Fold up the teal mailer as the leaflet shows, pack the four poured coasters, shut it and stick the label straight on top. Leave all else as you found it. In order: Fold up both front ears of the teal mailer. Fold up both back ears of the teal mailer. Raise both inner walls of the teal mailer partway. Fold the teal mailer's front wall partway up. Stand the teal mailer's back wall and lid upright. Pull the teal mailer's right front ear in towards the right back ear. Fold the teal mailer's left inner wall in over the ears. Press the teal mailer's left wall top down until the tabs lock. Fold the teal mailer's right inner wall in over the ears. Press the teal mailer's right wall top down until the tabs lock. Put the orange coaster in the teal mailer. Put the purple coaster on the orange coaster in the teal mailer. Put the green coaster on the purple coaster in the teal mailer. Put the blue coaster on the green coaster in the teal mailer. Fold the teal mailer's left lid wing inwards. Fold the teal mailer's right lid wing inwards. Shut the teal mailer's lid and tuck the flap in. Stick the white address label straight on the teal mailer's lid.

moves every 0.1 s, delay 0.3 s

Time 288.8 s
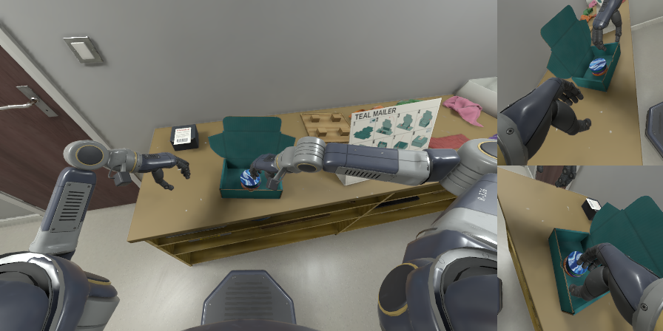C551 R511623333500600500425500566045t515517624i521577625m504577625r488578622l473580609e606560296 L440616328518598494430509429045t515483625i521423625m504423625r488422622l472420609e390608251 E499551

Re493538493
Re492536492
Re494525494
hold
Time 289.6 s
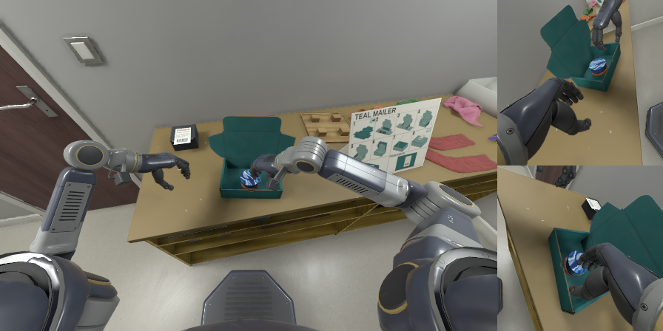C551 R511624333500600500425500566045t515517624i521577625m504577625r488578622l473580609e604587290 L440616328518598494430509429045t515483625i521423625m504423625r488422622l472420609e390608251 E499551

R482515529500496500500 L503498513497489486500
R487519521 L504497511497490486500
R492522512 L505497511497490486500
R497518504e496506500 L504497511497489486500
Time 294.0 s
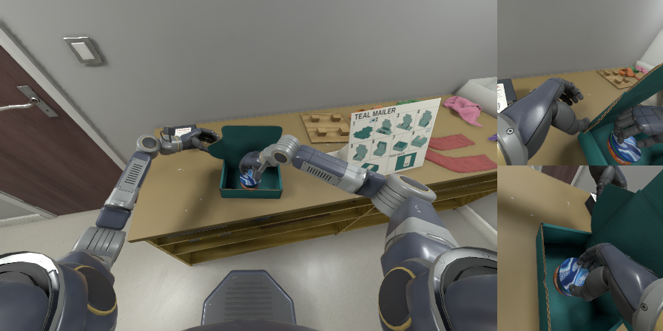C551 R501638349500600500421500561045t515517624i521577625m504577625r488578622l473580609e592591299 L465618373583555495485514402042t513480624i521423625m504423625r488423622l472420609e405613275 E499551

Rm500502501 L521501495495507501500t506507501
L520501497496506501500t506506501
L518500500
Ri501501500m500502500 L515500501t502497500i500503500m500504500r500505500l500505500
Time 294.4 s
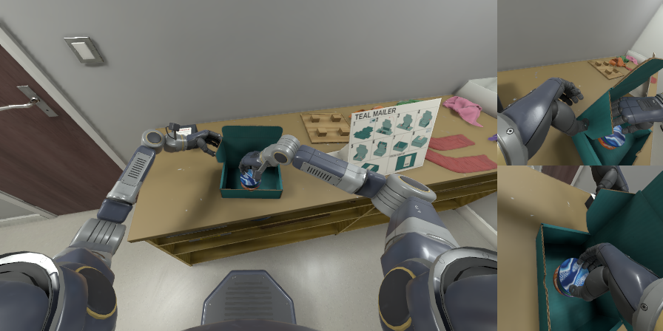C551 R501638349500600500421500561046t515516624i521579625m504576625r488578622l473580609e592591299 L472619368580556478472503404045t513483623i521423625m504423625r488423622l472420609e406609281 E499551

Ri501500500 L510501500t500499500i500504500m500505500l500506500
Rm500503500 L507501499i500504500m500505500r500505500l500506500
Rt499503500 L506501499i500504500m500505500r500506500l500506500
Ri500499501m500502501 L506501501i500504500m500505500r500506500l500506500
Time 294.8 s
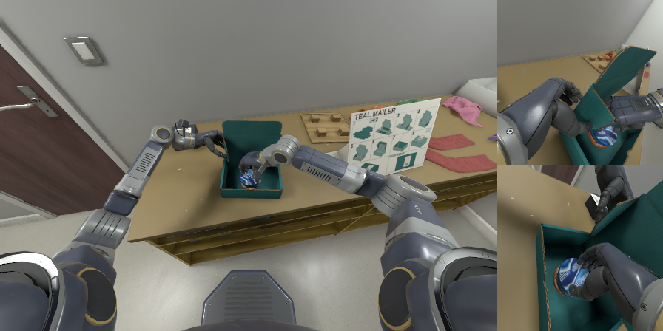C551 R501638349500600500421500561046t515516624i521579625m504576625r488578622l473580609e592591299 L478619368578556473467500405049t516488624i521424625m504423625r488423622l472421609e407608284 E499551

Rt500503499 L505501503t500499500i500504500m500505500r500506500l500505500e500497504
Rt501506499i499497500m500499500 L505500503i500504500m500505500r500506500l500505500
Rt501511499i499495499m500497499 L505500503i500504500m500505500r500506500l501505500
Rt501509499 L505500503i500504500m500505500r500506500l501505500
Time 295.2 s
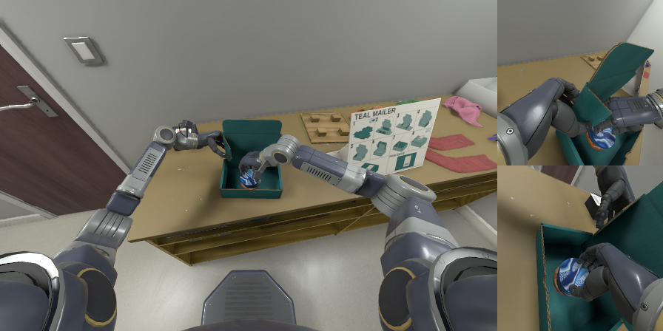C551 R501638349500600500421500561047t515516624i522579625m504578625r488578622l473580609e592591299 L481619367578556473468500405043t515488624i521429625m504430625r488431622l472430609e408609284 E499551

Rt501506500 L504500503i500504500m500505500r500506500l500505500
Rt500501500 L504500503i500504500m500505500r500506500l500504500
Rt500498501m500501501 L504500503i500504500m500505500r500506500l500504500
Rt500497501i500499501 L503500502i500504500m500505500r500506500l500505500
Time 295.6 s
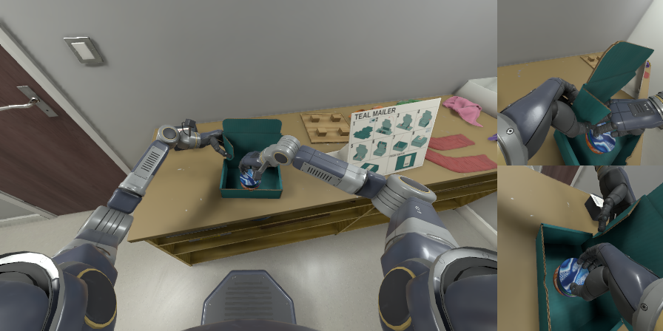C551 R501638349499600500421499561040t515521624i521578625m504575625r488578622l473580609e592591299 L482619369578556473468500405038t514488624i521434625m504436625r488438622l473436609e408607286 E499551

Rt500496501 L502500502i500504500m500505500r500505500l500505500
L502500502i500504500m500505500l500505500
Rt500496501i500501500 L502501502i500504500m500505500l500504500
L502501502i500504500m500504500
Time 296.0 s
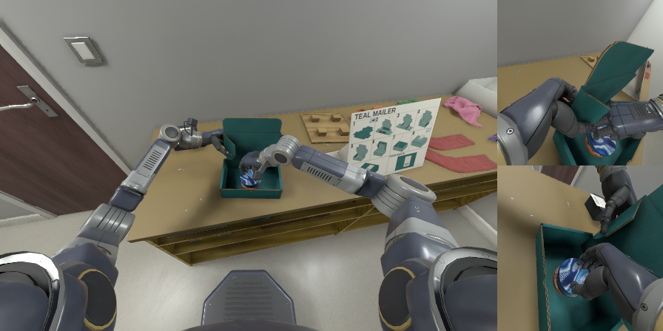C551 R501638349499600500421499561037t515523623i521576625m504575625r488578622l473580609e592591299 L484619370578556473468500405033t514488624i521439625m504442625r488445622l472441609e409607287 E499551

Rt500495501m500501500 Li500504500m500500499
Li500505500
L501500500i500505500m500499500
Lt501488500i500502499m500501500r500503500l500503500
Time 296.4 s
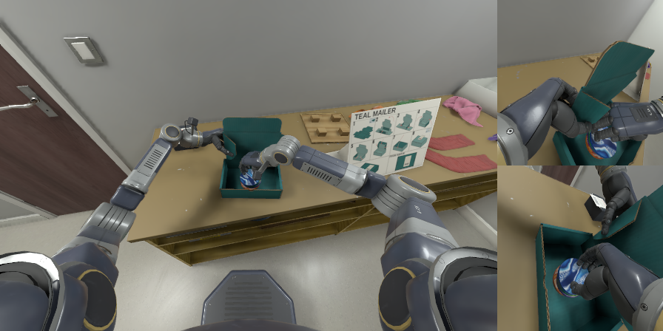C551 R501638350499600501421499561037t515523623i521575625m504575625r488578622l473580609e592591299 L484619371578556474468500405028t515489624i521444625m504448626r488449622l472447609e410607288 E499551

Lt501478498i500505497m500504499
Lt502471495i500509495m501506497
Lt501475494i499512494
Lt501482495i499515494m501509497r500502499l501502500
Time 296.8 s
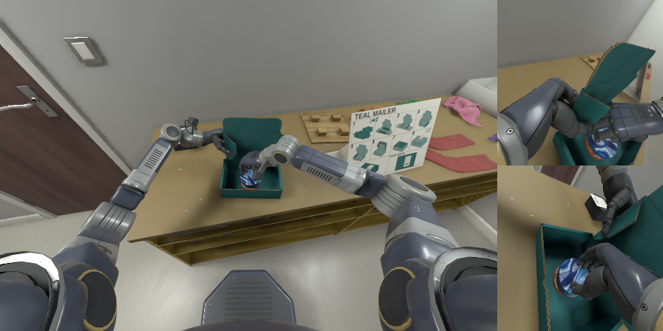C551 R501638349499600500421499561038t516523623i521575625m504575625r488578622l473580609e592591299 L484619371578556474468500405024t515486624i521446626m504447625r488450622l472448609e410607288 E499551

Lt500490498i499513496m500507498
Lt500493499i499511497m500506499
Lt500491498
hold
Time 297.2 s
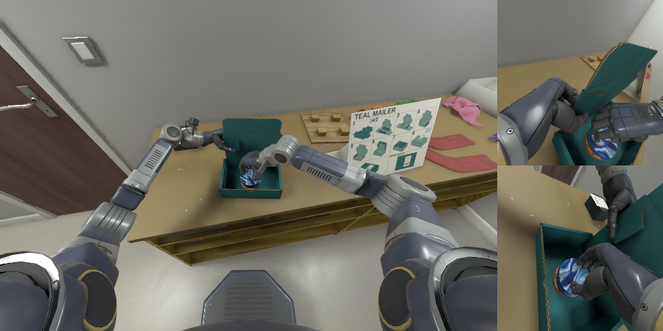C551 R500638349499600500421499561038t516523624i521575625m504575625r488578622l473580609e592591299 L484619371578556474468500405005t516470623i521449624m505451624r488452622l472450609e410607288 E499551

Lt500486497i498511496m500506498
hold
hold
hold
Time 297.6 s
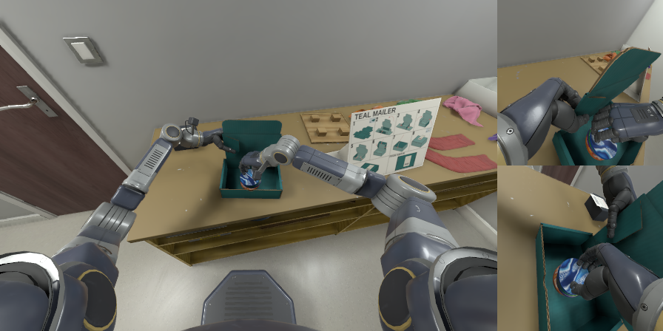C551 R501638349499600500421499561038t516523624i521575625m504575625r488578622l473580609e592591299 L484619371579556474468500405005t516472624i521452625m504453625r488453621l473451609e410607287 E499551

Lt501483495i499511495m501506496
Lt501485496i499510496m501505497
Lt501484496
Lt500485496
Lt500492498i500505498m500503498
L499500498t500501500i501500500m500501500
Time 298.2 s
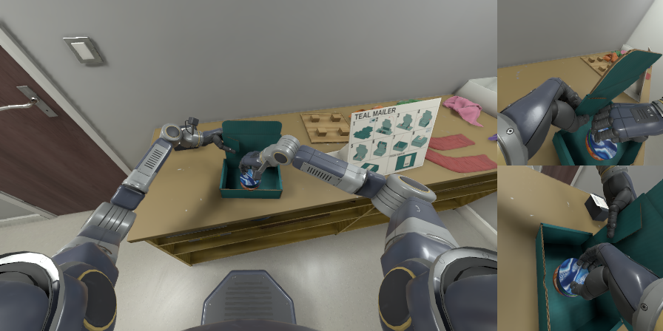C551 R501638349499600500421499561038t516523624i521575625m504575625r488578622l473580609e592591299 L484619371579556474468500405004t515473624i521453625m504454625r488453621l473451609e410607288 E499551

L498500497t500502500i501499501m500499500r500498500l500498500
L497500497t500503500i500498501m500497500r500497500l500497500
L495500497t500503500i500497501m500496500r500495500l499495500
L492500496t500505500i500490500m500488500r500487501l500490500
L488500496t500512499i499476498m500479499r500475502l499479500
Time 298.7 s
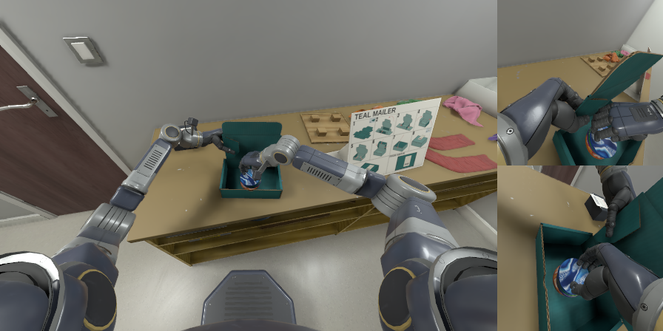C551 R501638349499600500421499561038t516523624i521575625m504575625r488578622l473580609e592591299 L484619370578556474468500405009t515476625i522451625m504452626r488452621l473451609e409607287 E499551

L485500497t500515499i499472497m500474498r500481501l500478501
L480499498t500514498i498476496m500485499r500489499
L473500497t500504500i499493500m500493500r500494499l501491500
R502505498 L466500498t500496500i500503501e489496494
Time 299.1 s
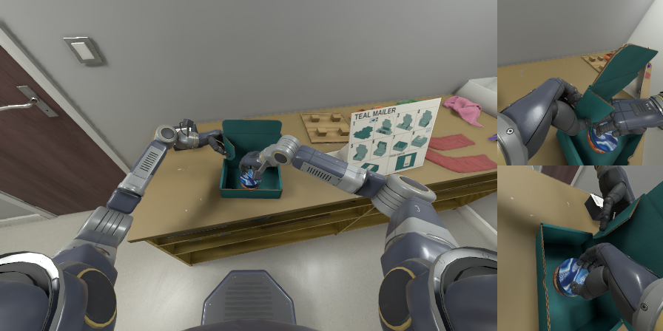C551 R501638349499600500421499561038t516523624i521575625m504575625r488578622l473580609e592591299 L479619369579556474468500405042t515488624i522429625m504432625r487430623l472431610e408608285 E499551

R501495497 L460500498t500491501i500506502l500498499e487494494
R500484492 L462497491502497500500t500494501i500503501m500498501r500497500l500498499e488502484
R500474482t500497500i500501500m500501500 L471492479506492499500t500494500e491516464
R507473472500501502500 L479487469510488498500i500501500m501500500e497525452
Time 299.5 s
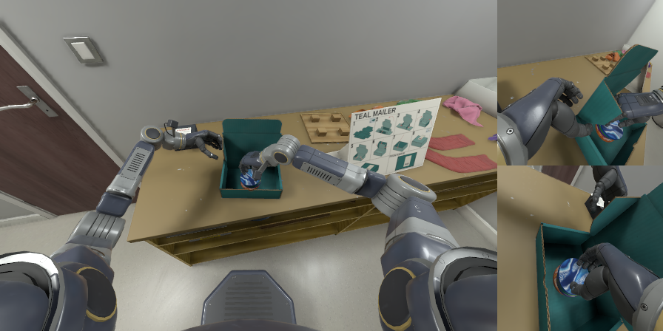C551 R501638349500600500421500561040t516521624i521576625m504576625r488578622l473580609e592591299 L467619368578556474468500405053t515491624i521422625m504425625r487425622l473423610e405607282 E499551

R518479467500501505500 L481486467511487498500t500492499i500504499m500502499
R527485466499501507500 L482487468511487498500t500499500i500499500m500500499
R533489466499502509500e534510453 L482488470510487498500i500498500m500499500
R534491467499502509500 L486491477508489498500
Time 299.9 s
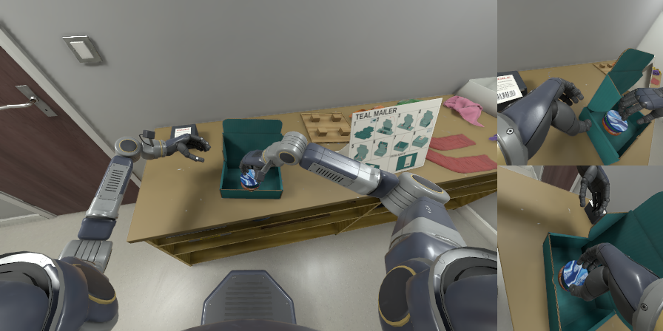C551 R504627339497600500421497562045t515517624i521577625m504577625r488578622l473580609e599589294 L453615357582556494484513402044t515483624i521425625m504424625r487423622l473421609e402616262 E499551

R534491467498502509500 L494495489
R526493474498501507500
R512497487
L500501500
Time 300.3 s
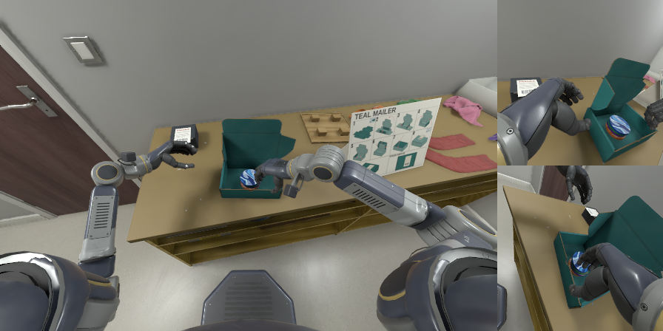C551 R516623326485599500424489564045t515517624i521577625m504577625r488578622l473580609e609592278 L447611349583554513500524403045t515483624i521423625m504423625r487423622l473421609e409624248 E499551

R499501500500500500500
hold
hold
hold
